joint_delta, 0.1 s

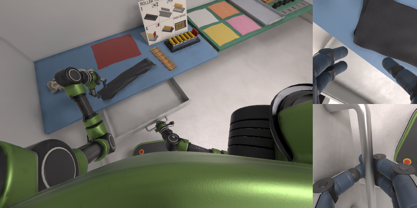R joints -62 -38 118 -62 -43 -105, 291 -51 715, 38 14 -91, -86 -31 -41, 0, tips 0 1 141, 12 1 144, -12 1 144. L joints 14 9 122 30 -101 144, 510 274 912, 0 0 -100, 82 -57 0, 49, tips 0 34 146, 12 -32 147, -12 -33 147. Torso joints 561. Base. Head -9 66. Camera 91 -9 1544, 40 -6 -91, -15 -99 0

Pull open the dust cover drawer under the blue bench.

R497498502498498504500t500522483i500482490m500482489 L500500500500500500501t500500500i500500500m500500500 B500500500
